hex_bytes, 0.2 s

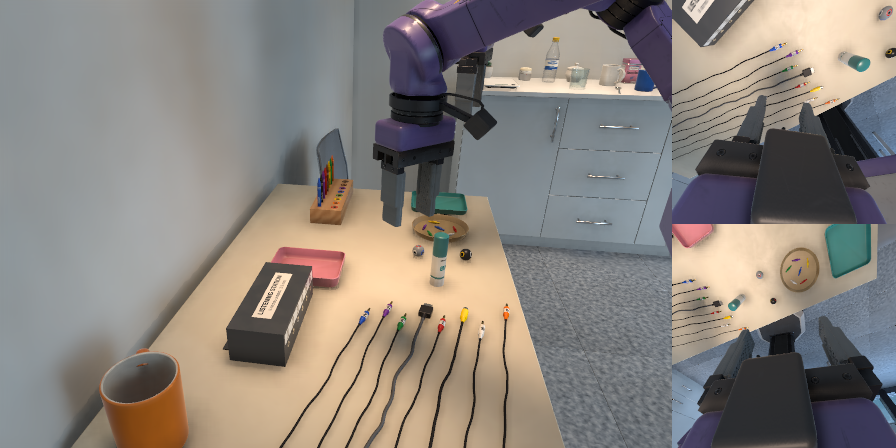R 236 173 854, 0 100 0, 40 0 92, 94. L 99 258 584, 0 100 0, 83 0 57, 49. Base. Camera 1218, 0 43 90, 100 0 0

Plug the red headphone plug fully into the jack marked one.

8008008008008008000007978E3993806805AD59DF800800800
